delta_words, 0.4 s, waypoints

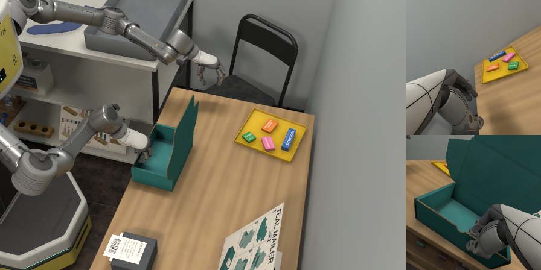R -162 1316 1165, 3 99 13, 97 0 -23, 0, tips 17 41 134, 25 56 136, 6 56 135, -12 54 132. L 98 1248 1517, 17 99 -1, -99 17 4, 43, tips 14 -21 134, 24 -80 136, 6 -80 135, -11 -81 131. Base. Camera 2137, 4 72 70, 100 -5 0

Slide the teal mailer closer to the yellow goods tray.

R right 5 near 4 tipaway 0t502515495i498492497m501497499r500497499 L down 1 tipaway 0 close 1t500500500i500499500m500500500r500500500 B500500500
